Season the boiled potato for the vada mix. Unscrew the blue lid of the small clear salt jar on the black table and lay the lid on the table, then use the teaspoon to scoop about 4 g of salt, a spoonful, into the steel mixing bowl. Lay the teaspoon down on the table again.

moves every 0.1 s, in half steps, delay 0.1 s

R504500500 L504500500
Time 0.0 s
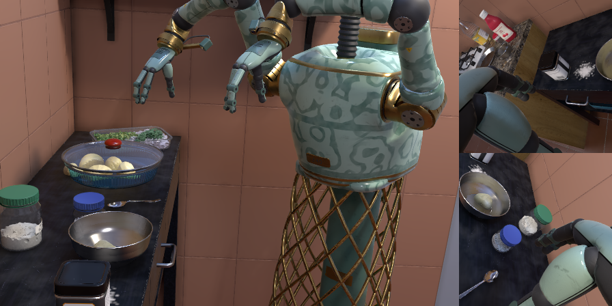C518 R464572569500600500436500423081t513490603i518589604m503590605e510510552 L514556497500600500564500577080t513510603i518411604m503411605e580511491

R503500499
R496502495498496503500
R488506486497490510500
R478510475493486515500
R468514467491482518500
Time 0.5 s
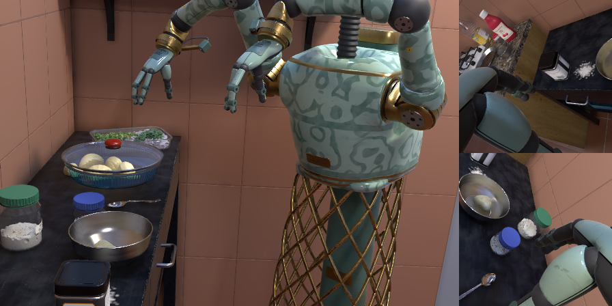C518 R462573568497600499439497421081t513490603i518589604m503590605e509510553 L514556497500600500564500577080t513510603i518411604m503411605e580511491

R461516456490480524500
R455518447486478531500
R451520438483478536500
R446518430480480541500
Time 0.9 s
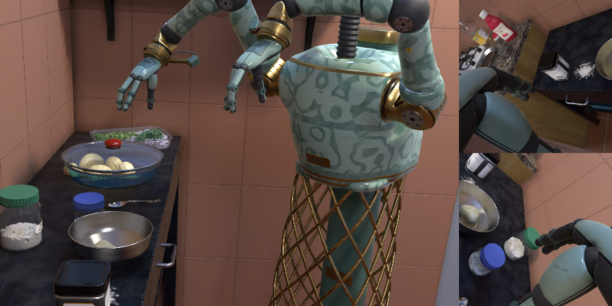C518 R453577558480597489454481413081t513490603i518589604m503590605e505511555 L514556497500600500564500577080t513510603i518411604m503411605e580511491

R444514427478486548500
R443512428477496549500e462522512
R445508432478506548500e462522521
R447504440479516546500e460526520
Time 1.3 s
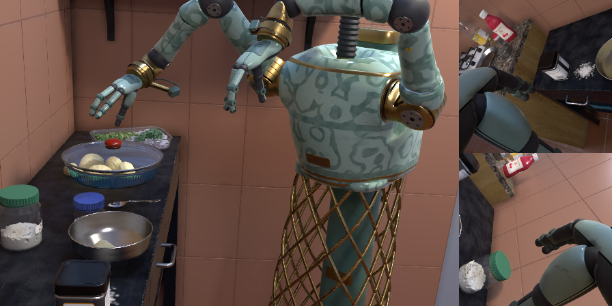C518 R439580541452583472473455415081t513490603i518589604m503590605e497515557 L514556497500600500564500577080t513510603i518411604m503411605e580511491

R450504451481526543500e461530518
R453508465485536533500e462532521
R459512480491544523500e463532522
R467520492497550510500e467532524
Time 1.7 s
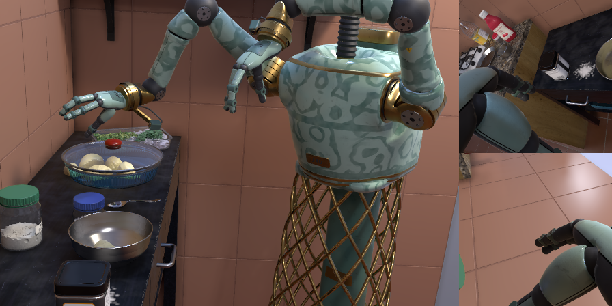C518 R426581530425560474475437427081t513490603i518589604m503590605e489521561 L514556497500600500564500577080t513510603i518411604m503411605e580511491

R478528501500552496500e469532524
R490538508501550482500e472532523
R503544511501546471500e474534524
R512548512499542462500e478534522
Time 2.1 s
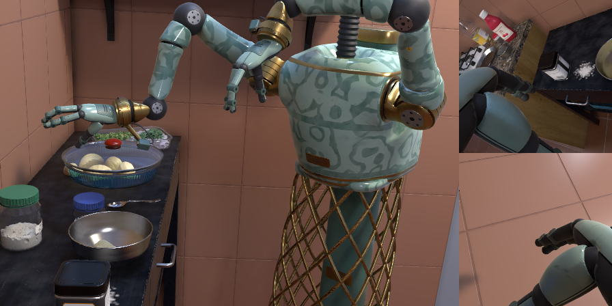C518 R420587531422562504448438442081t513490603i518589604m503590605e483527567 L514556497500600500564500577080t513510603i518411604m503411605e580511491

R520548510495538455500e479532523
R526546504489534449500e481532524
R529542499483528450500e484532523
R530534497479524453500e488528521
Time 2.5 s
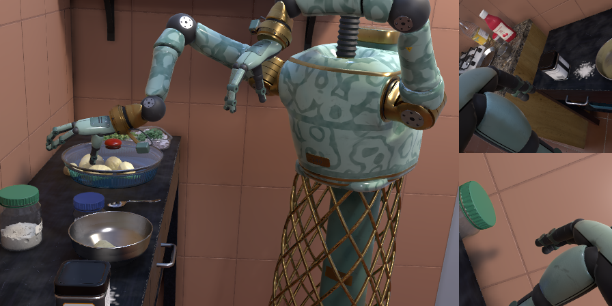C518 R424599533451585520416459464081t513490603i518589604m503590605e478533573 L514556497500600500564500577080t513510603i518411604m503411605e580511491

R529526494477522456500e490526517
R527518490477518461500e492522514
R523512488479514469500e494518513
R520506491482510475500e495516509
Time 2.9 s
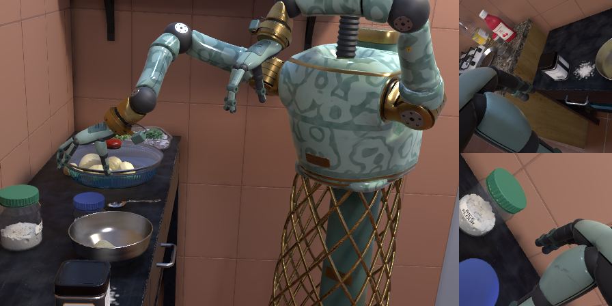C518 R431606531485598510402486484081t513490603i518589604m503590605e476539578 L514556497500600500564500577080t513510603i518411604m503411605e580511491

R516502493488506481500e497512505
R510500495493504489500
R505500499496502495500
hold
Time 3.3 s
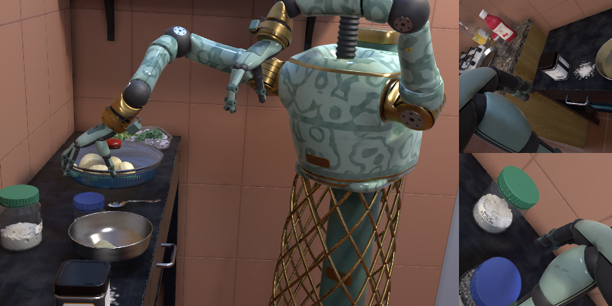C518 R434607529500600501400500491081t513490603i518589604m503590605e476541580 L514556497500600500564500577080t513510603i518411604m503411605e581511491

hold
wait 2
R506498501
R508498502
hold
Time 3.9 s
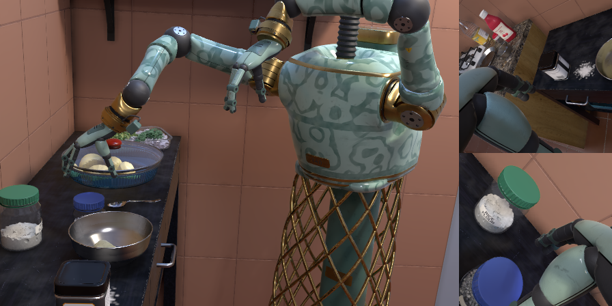C518 R434607528500600500400500491081t513490603i518589604m503590605e476541580 L514556497500600500564500577080t513510603i518411604m503411605e581511491

hold
R502500501 L502504501502498504500
R503510499 L500528500508492521500
R505520499 L497552501516486540500
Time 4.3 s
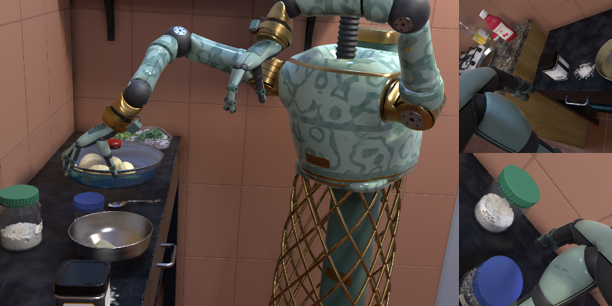C518 R434607529500600500400500491081t513490603i518589604m503590605e476541580 L513556498499600501563500577080t513510603i518411604m503411605e581512491

R505526499 L496564502521486547500
R504526498 L495566504522486548500
R503526499 L495566504523484547500
R502524501 L494568506523482547500e471540466
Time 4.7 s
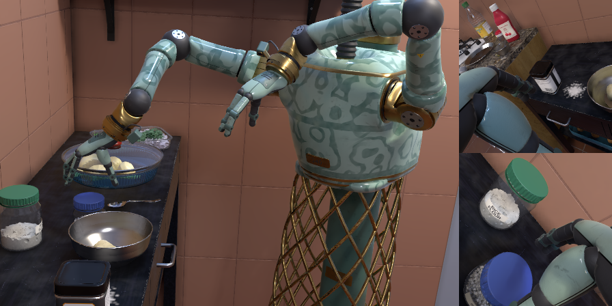C518 R434612528500600500400500491081t513490603i518589604m503590605e475543578 L511569498466593512553508584080t513510603i518411604m503411605e585514485

R502520501499500502500 L494568506522482548500e455562459
R503518499 L492566505524484549500e445580460
R504516500 L491566507523484551500e438596467
R504514500 L491566507521484550500e438612479
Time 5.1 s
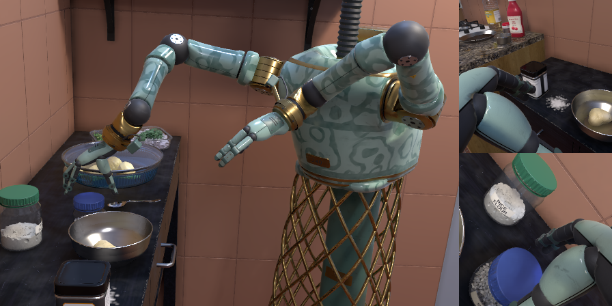C518 R434617528500600500400500491081t513490603i518589604m503590605e475545576 L508584499435573520539509592080t513510603i518411604m503411605e576526477

R503514502 L490566508522484548500
R503512502 L490568508524484549500
R503506502 L490570508521484550500
L492564509519486546500
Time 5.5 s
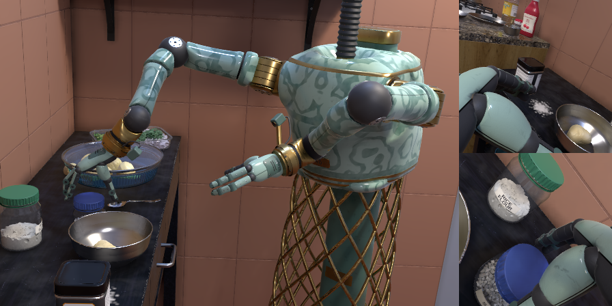C518 R434621528500600500400500490081t513490603i518589604m503590605e474546575 L504598501411540520524505597080t513510603i518411604m503410605e564552475

L499538506513492529500
L503512502
hold
hold
